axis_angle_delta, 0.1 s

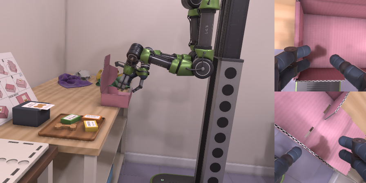R 420 -111 73, 56 -1 -83, 61 -68 41, 56, tips 0 -37 145, 12 36 146, -12 36 147. L 462 88 110, 32 -9 -94, -4 -100 9, 29, tips 0 23 145, 12 -23 146, -12 -23 146. Base. Camera 310 1495 414, 4 -97 -22, -99 -6 8

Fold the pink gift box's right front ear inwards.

right position: -0.7 -3.6 -0.2; rotation: -0.13 0.85 0.51 3.0; gripper: 5.9; thumb: 0.0 -0.2 0.0; index: 0.0 0.2 0.0; middle: 0.0 0.2 0.0
left position: 2.5 -3.4 -1.6; rotation: -0.86 -0.40 -0.32 6.2; gripper: 1.5; thumb: 0.0 -1.1 -0.3; index: 0.0 0.9 -0.2; middle: 0.0 0.8 -0.2
base: 0.0 0.0 0.0
